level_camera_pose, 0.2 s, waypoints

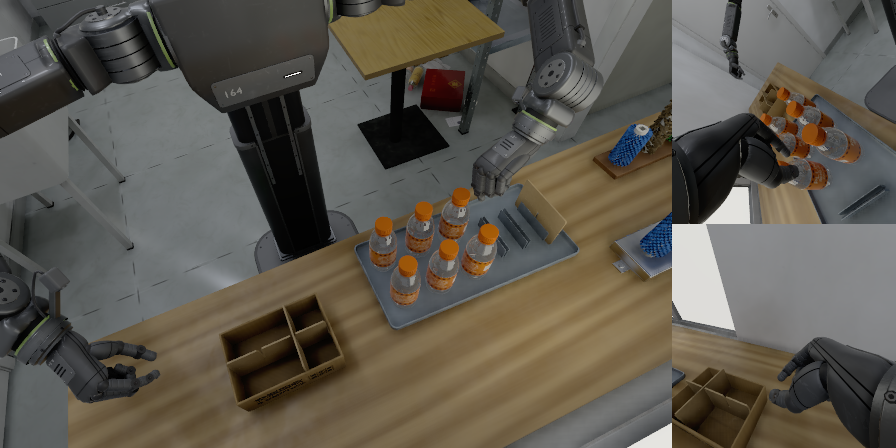R -309 530 132, 59 77 25, 40 0 -92, 6, tips 13 26 104, 13 52 105, 5 37 62, -8 34 56, -18 33 50. L 220 551 418, 6 98 -21, 93 2 37, 6, tips 12 -26 105, 13 -53 106, 6 -37 62, -8 -34 55, -18 -32 50. Base. Camera 1610, -7 83 55, 100 9 0
R423633283559577525540500408006t500500500i500500500m500500500r500500500l500500500 L555638354506598479593502537006t500500500i500500500m500500500r500500500l500500500 B500500500

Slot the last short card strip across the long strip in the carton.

Rt500499500r500500499 L571638362507598480593501537006
